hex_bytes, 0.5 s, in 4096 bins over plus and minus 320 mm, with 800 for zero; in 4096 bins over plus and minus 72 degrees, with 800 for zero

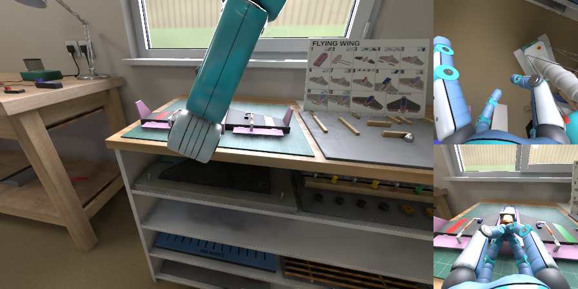R -23 133 475, 6 4 100, 71 70 -7, 0, tips 0 -6 123, 7 0 122, 0 6 123, -6 0 123. L -392 37 22, 0 100 0, 65 0 76, 26, tips 0 20 123, 96 0 108, 0 -19 123, -93 0 111. Base. Head -36 28. Camera 233, 0 46 89, 100 0 0

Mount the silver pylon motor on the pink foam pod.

7FB80680A7EB7E97FCFFF8008038008068008037FA7FF7FF8017FA802800800800800800800CBF800800800800800800800800800800800800800800800800800
